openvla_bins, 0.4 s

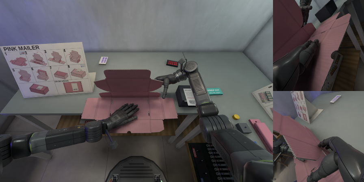R 100 9 631, -54 83 -13, -70 -36 62, 96, tips 15 -12 123, 21 97 126, 4 106 125, -13 106 122, -28 103 103. L -58 179 676, 23 39 89, -66 74 -15, 30, tips 55 -104 75, 27 -144 96, 4 -154 101, -18 -144 97, -40 -123 85. Base. Head 0 50. Camera 1378, 0 -61 -79

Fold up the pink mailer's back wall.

133 155 136 206 117 65 255 128 128 128 128 129 128 128 128 128 128 128 128 128 128 128 128 128 128 128 128 128 41 128 128 128 128 128 128 128 128 128 128 128 130 128 128 128 128 128 128 128 128
